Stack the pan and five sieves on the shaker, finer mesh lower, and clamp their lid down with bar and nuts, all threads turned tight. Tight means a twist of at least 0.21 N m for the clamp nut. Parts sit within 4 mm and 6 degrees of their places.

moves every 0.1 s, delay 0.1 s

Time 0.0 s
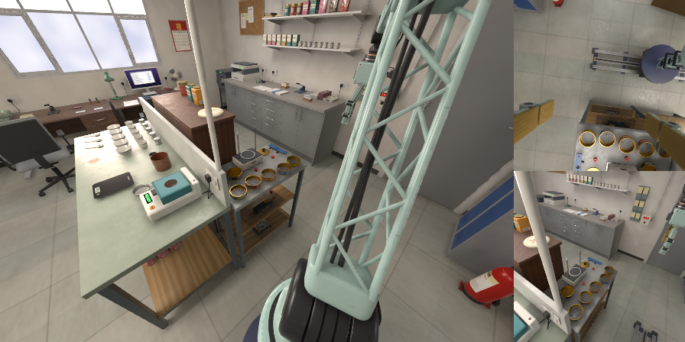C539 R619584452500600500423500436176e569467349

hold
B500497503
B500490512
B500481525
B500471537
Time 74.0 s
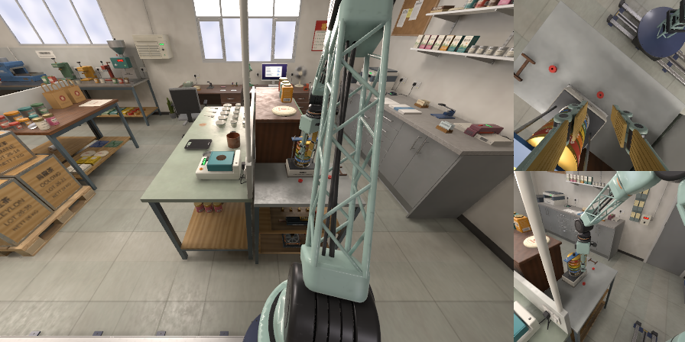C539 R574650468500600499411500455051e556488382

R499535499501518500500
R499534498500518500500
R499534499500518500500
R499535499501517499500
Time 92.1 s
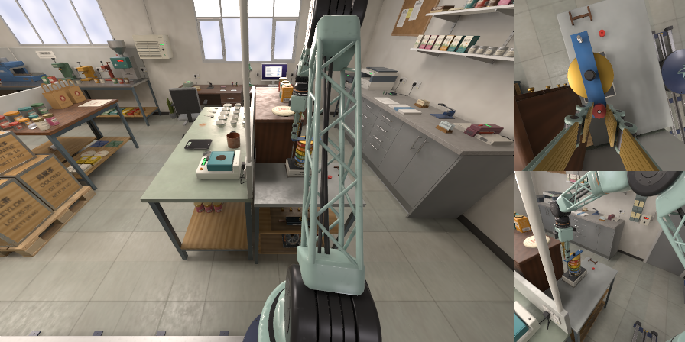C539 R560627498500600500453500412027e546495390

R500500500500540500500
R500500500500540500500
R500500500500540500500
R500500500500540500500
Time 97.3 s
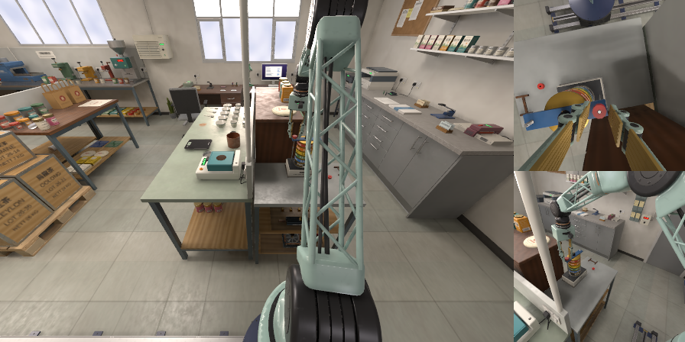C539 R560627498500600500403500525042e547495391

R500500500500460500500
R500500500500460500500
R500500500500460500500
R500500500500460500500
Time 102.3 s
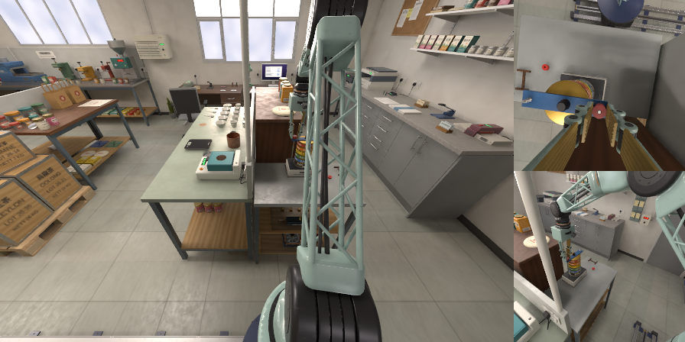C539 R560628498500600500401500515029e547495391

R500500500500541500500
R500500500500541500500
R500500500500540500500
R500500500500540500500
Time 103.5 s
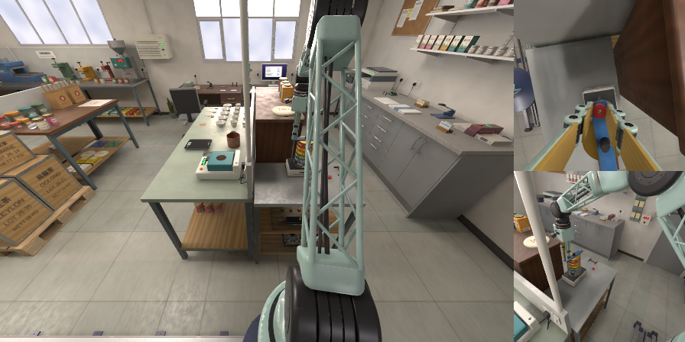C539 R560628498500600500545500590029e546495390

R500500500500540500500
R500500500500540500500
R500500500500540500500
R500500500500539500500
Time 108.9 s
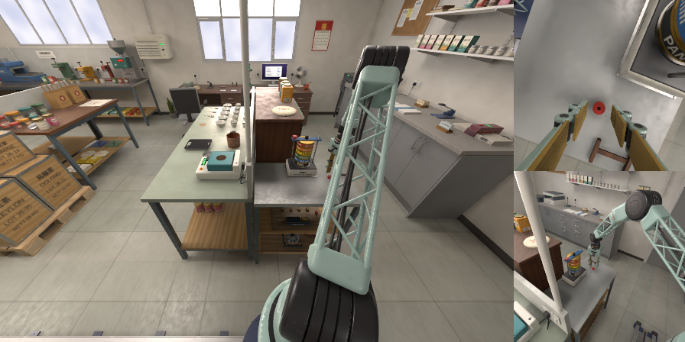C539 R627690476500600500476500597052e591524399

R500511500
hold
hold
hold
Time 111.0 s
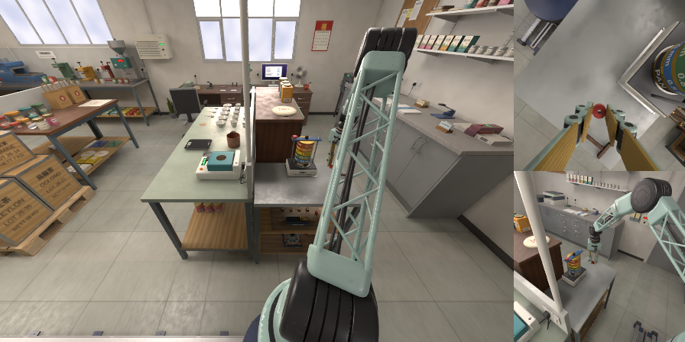C539 R625669478501600500441500580028e586512393

R493467506500482501500
R492468506499482501500
R491468506499482500500
R491468507500482500500
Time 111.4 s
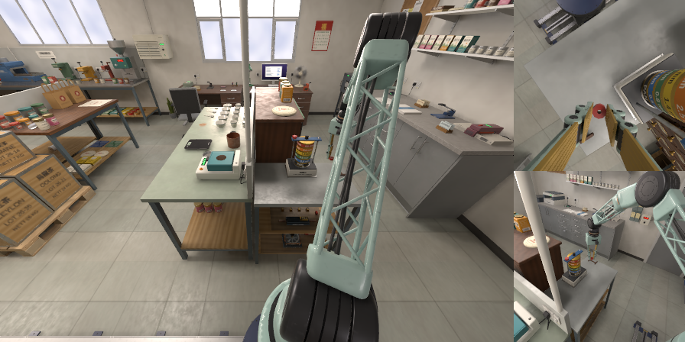C539 R621654481500600500421500561028e582505390

R490468508500482500500
R490468508499482501500
R490469508499482501500
R490469508500482500500
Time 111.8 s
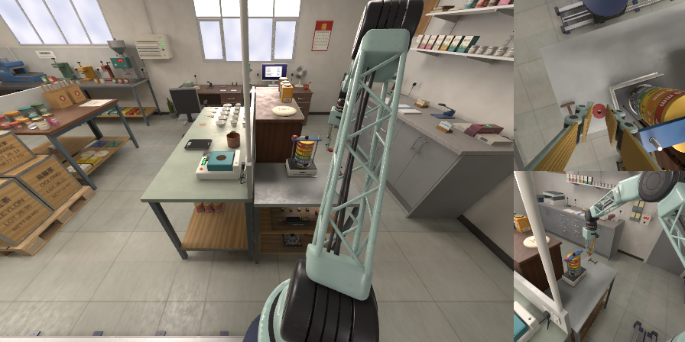C539 R617642484500600500408500539028e578502388

R489469508500482500500
R488469509500482500500
R488470510499482501500
R487470510499482501500
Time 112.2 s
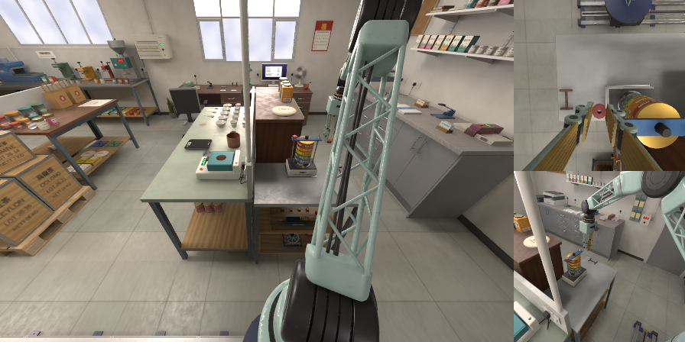C539 R612626488500600500400500508028e573497386

R487471511500482500500
R484474512500483500500
R482479513500484500500
R482494514500484500500
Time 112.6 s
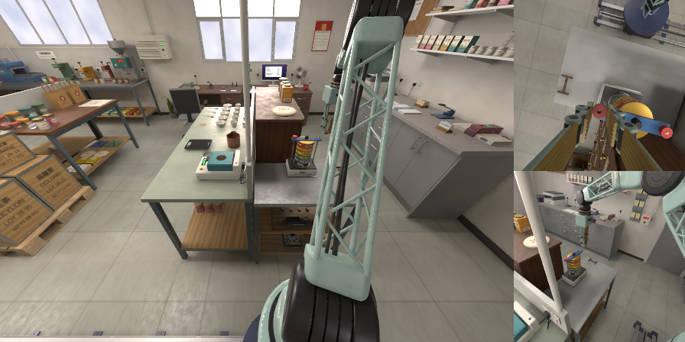C539 R606615493500600500401500485028e570496386

R483506513500485501500
R488515510500489501500
R495516504500494500500
R499509501501497500500
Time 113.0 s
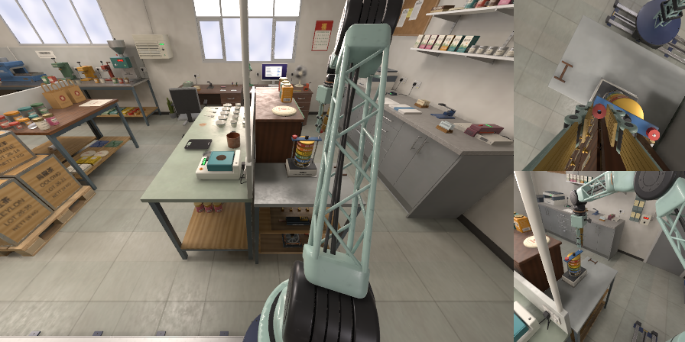C539 R599618498500600499406500465028e567499390

R500503500
hold
hold
R500502500
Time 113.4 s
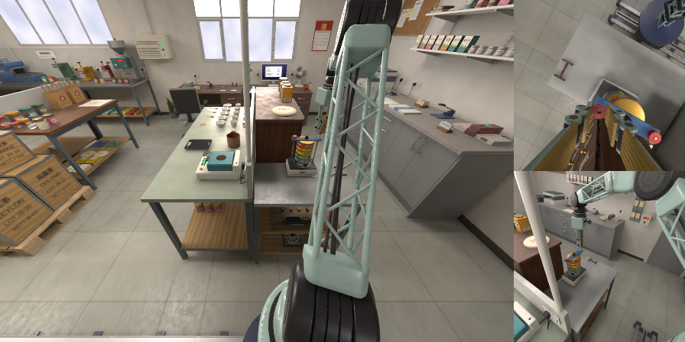C539 R599620498500600500407500464028e567499390

R500504499
R500506499
R500506500
R500505500
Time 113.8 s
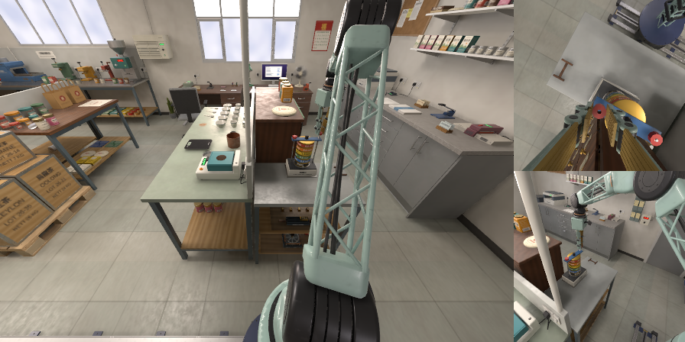C539 R599621498500600500407500464028e567500390

R500505500
R500506500
R500508500
R500510500
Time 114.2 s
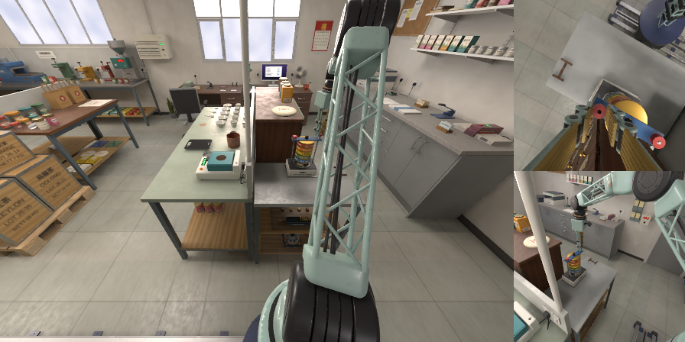C539 R599624498500600500407500464028e567500391

R500509500
R500505500
R500502500
hold
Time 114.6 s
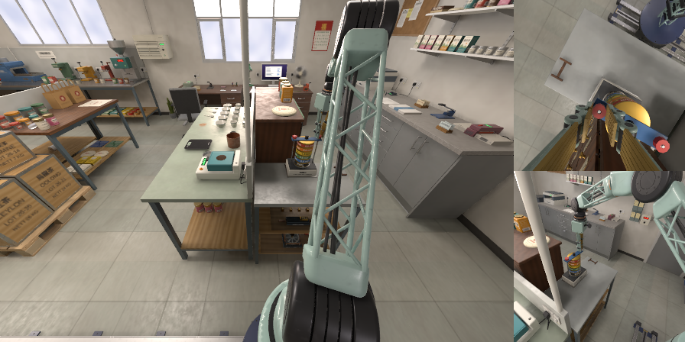C539 R599627498500600500407500464028e567501392

hold
R500502500500513500500
R500502500500527500500
R500502500500535500500
R500502500500538500500
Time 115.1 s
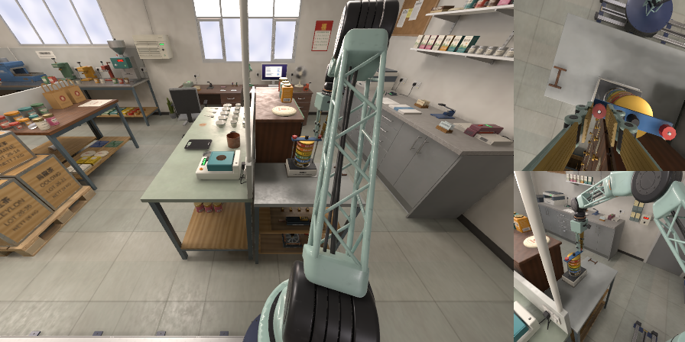C539 R599627498500600500401500490028e567501392

R500502500500539500500
R500502500500540500500
R500501500500540500500
R500501500500540500500
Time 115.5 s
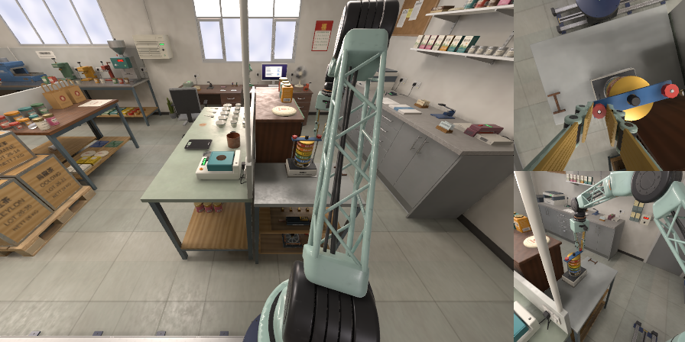C539 R599627498500600500416500554028e567501392

R500501500500540500500
R500501500500540500500
R501501500500539500500
R501501500500539500500
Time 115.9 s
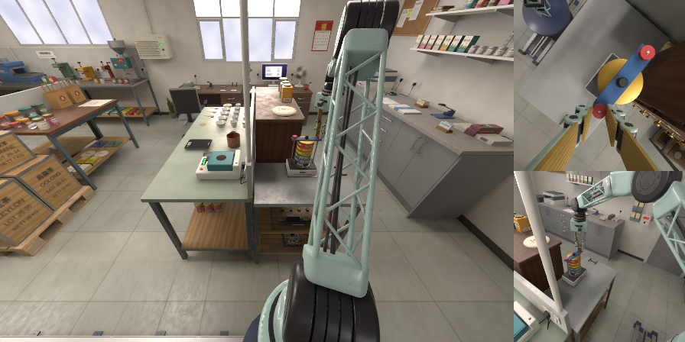C539 R599627498500600500462500593028e567501392

R500501500500540500500
R500501500500540500500
R500501500500539500500
R501501499500539500500
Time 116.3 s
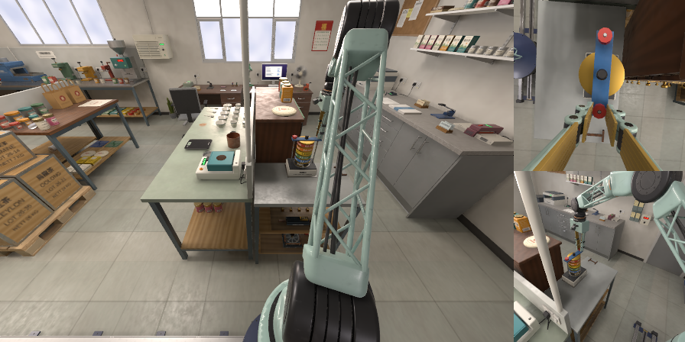C539 R599627498500600500522500598028e567501392

R501501499500540500500
R501501499500540500500
R500501499500539500500
R500501499500539500500
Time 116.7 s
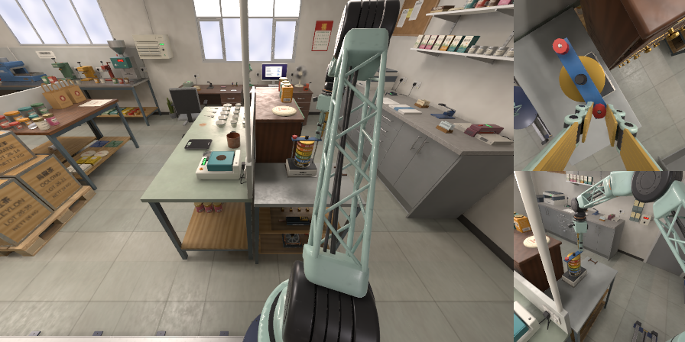C539 R599627498500600500573500568028e567501391

R500500499500540500500
R501500499500540500500
R501500499500538500500
R500500499500535500500
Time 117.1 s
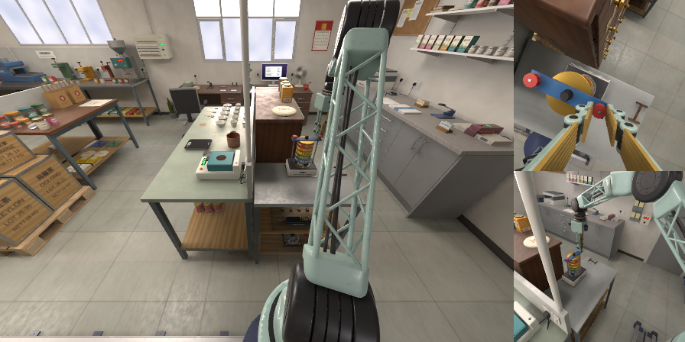C539 R599627498500600500598500522028e567501391

R500500499499528500514
R500500499499515500500
R500500499500505500500
hold
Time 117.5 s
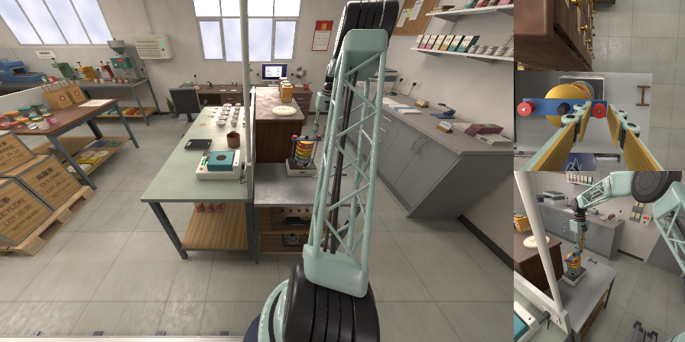C539 R599627498500600500599500488042e567502392

R500500500500496500500
R500500500500484500500
R500500500500472500500
R500499500500465500500
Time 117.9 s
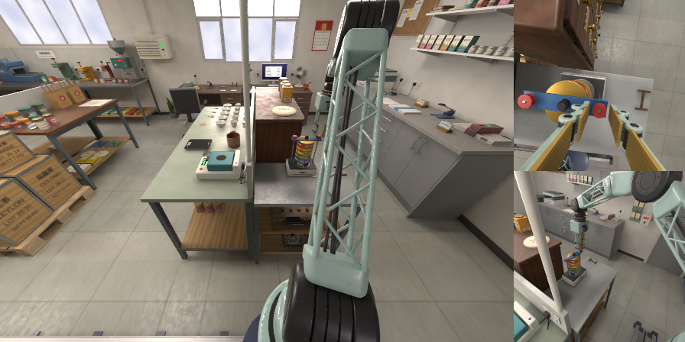C539 R599627497500600500600500505042e567501391

R500500501500461500500
R500500500500460500500
R500500500500460500500
R500500500500460500500
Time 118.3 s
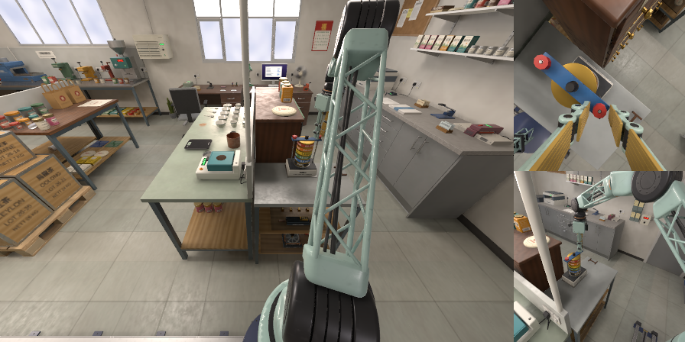C539 R599627498500600500580500560042e567501391

R500500500500459500500
R500500500500460500500
R500500500500460500500
R500500500500460500500
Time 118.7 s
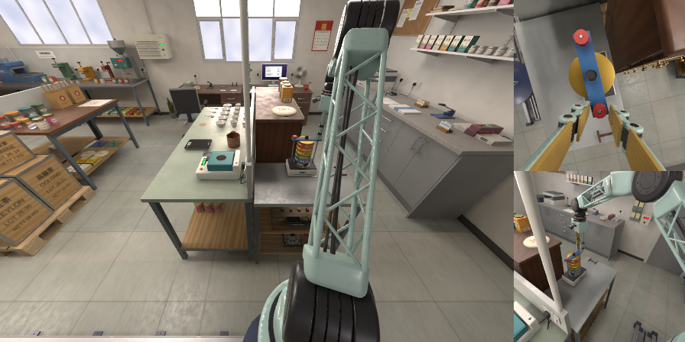C539 R599627498500600500530500595042e567501391

R500500500500460500500
R501500500500460500500
R501500500500460500500
R500500500500460500500
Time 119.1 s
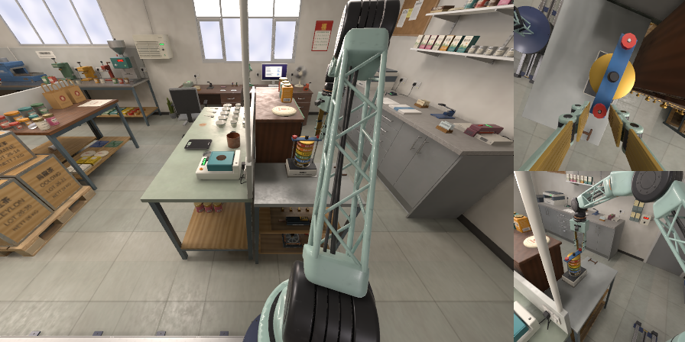C539 R600627498500600500468500595042e567501391

R499500500500460500500
R500500500500460500500
R500500500500460500500
R500500500500460499500
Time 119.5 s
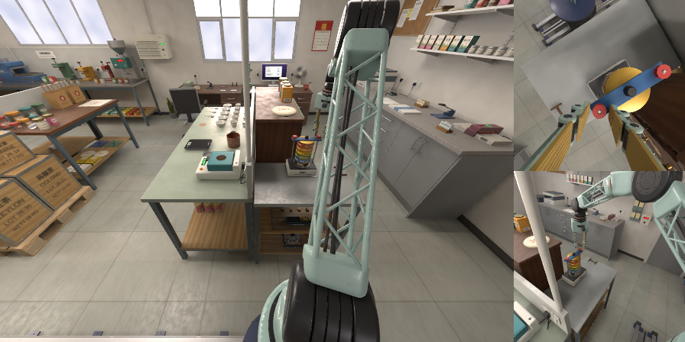C539 R599627498500600500419500559042e567501391

R500500500500460499500
R500500500500460500500
R500500500500460500500
R500500500500459500500
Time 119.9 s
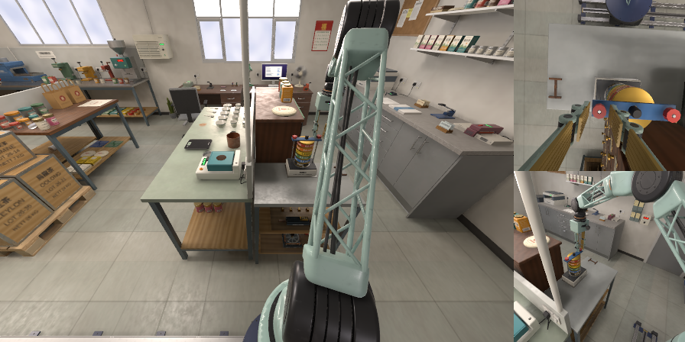C539 R599627498500600500400500492042e567501391

R500500500500460500500
R500500500500460500500
R500500500500460500500
R500500500500460500500
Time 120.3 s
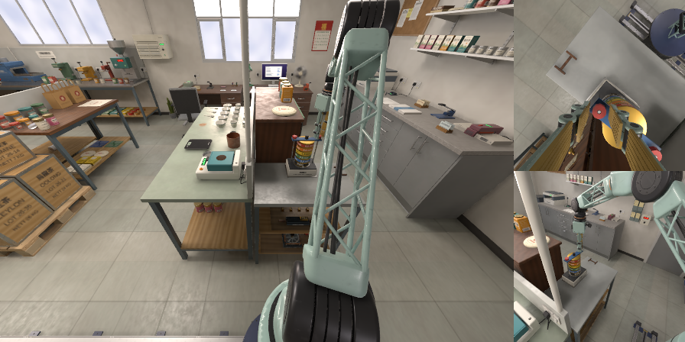C539 R599627498500600500424500435042e567501391

R500500500500460500500
R500500500500460500500
R500500500500460500500
R500500500500460500500
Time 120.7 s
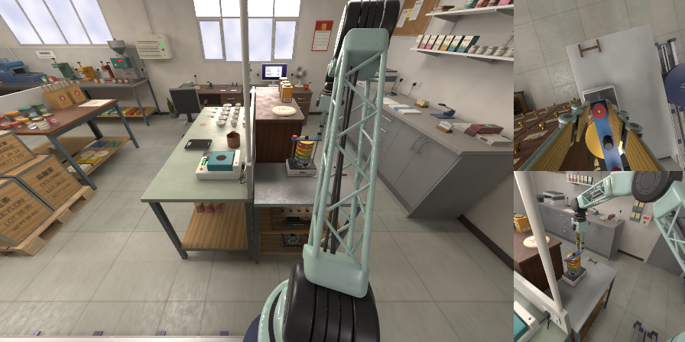C539 R599627498500600500476500403042e567501392

R500500500500460500500
R500500500500460500500
R500500500500460500500
R500500500500460500500
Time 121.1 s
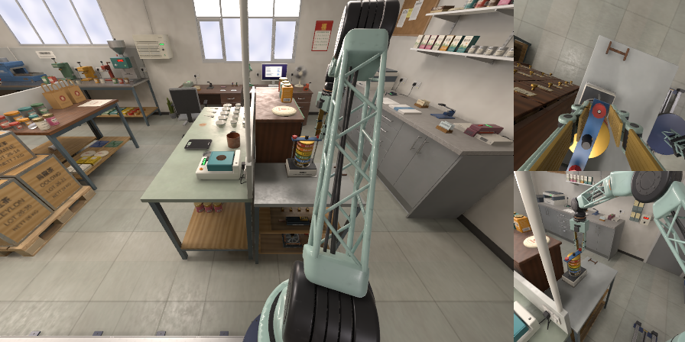C539 R599627498500600500537500407042e567502392

R500500500500460500500
R500500500500461500500
R500500500500465500500
R500500499500472500500
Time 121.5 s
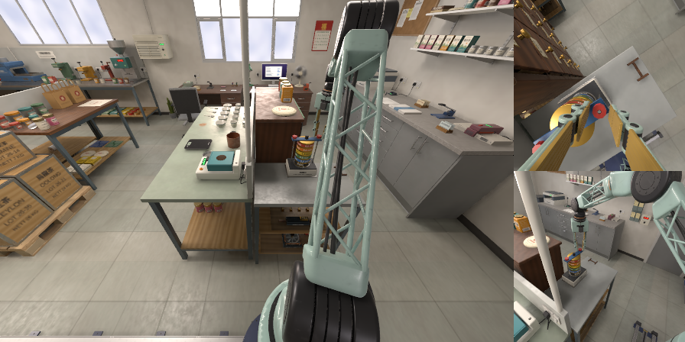C539 R599627498500600500582500443042e567502392

R500500500500485500500
hold
R500500500
R500501500500501500460
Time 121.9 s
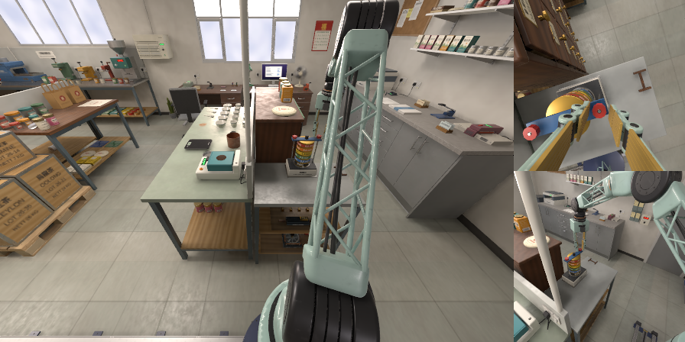C539 R599627498500600500589500455042e567502392

R500500500500501500460
R500500500500500500460
R500500500500500500460
hold
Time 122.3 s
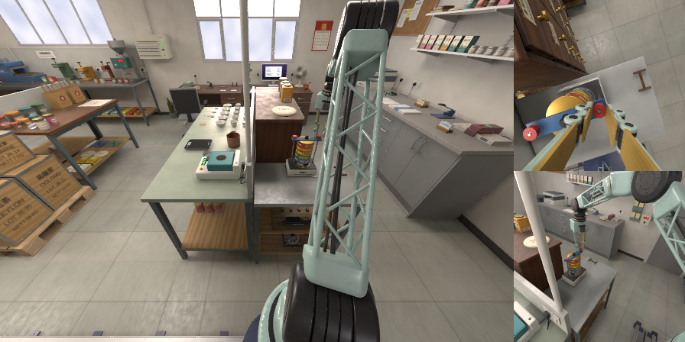C539 R599627498500600500589500455028e567502392

hold
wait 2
R500500500500513500500
R500500500500527500500
R500500500500534500500
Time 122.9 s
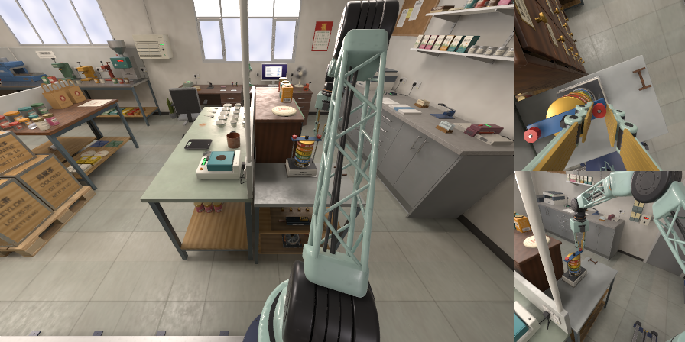C539 R599627498500600500582500443028e567502392

R500500500500538500500
R500500500500540500500
R500500500500540500500
R500500500500540500500
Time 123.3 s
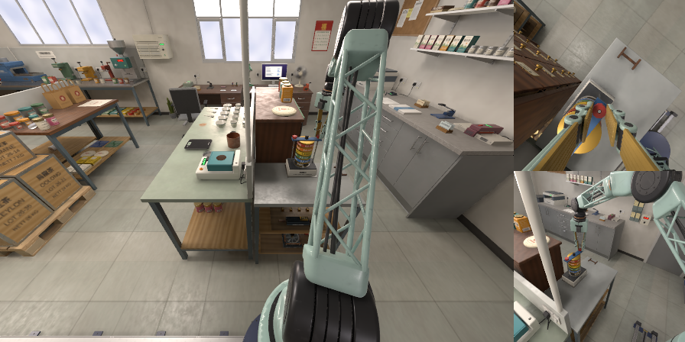C539 R599627498500600500543500410028e567502392

R500500500500540500500
R500500500500540500500
R500500499500541500500
R501500499500541500500
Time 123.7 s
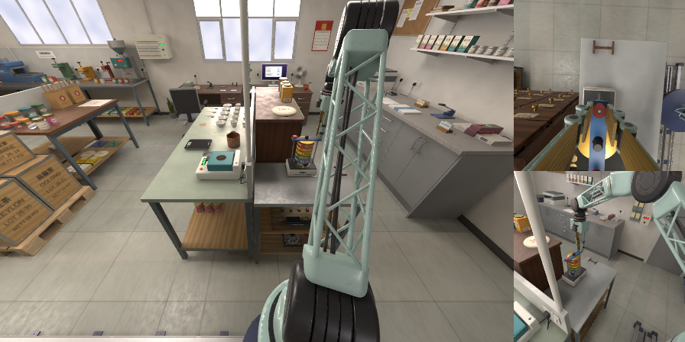C539 R599627498500600500483500402028e567502392

R500500499500540500500
R500500499500540500500
R500500499500540500500
R500500499500540500500
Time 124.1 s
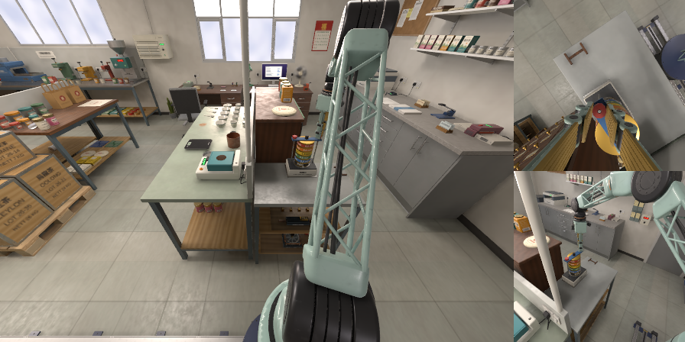C539 R599627498500600500423500436028e567501391

R500500499500540500500
R500500499500540500500
R500500499500540500500
R500500499499540500500
